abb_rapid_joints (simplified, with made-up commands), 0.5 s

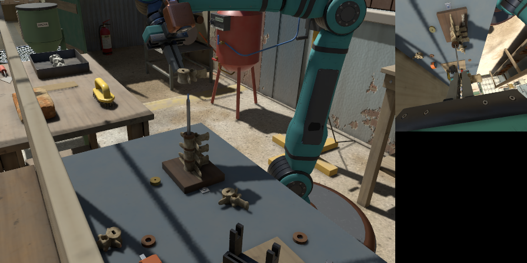R joints 21 -12 102 37 109 -114, 477 -23 307, -11 65 -75, -99 -17 0, 6. Camera 794 828 579, -36 -81 -46, -91 40 0
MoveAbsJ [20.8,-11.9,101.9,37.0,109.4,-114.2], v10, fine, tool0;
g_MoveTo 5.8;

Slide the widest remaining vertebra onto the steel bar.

MoveAbsJ [16.9,-10.8,102.9,35.5,109.7,-118.3], v60, fine, tool0;
g_MoveTo 0.3;
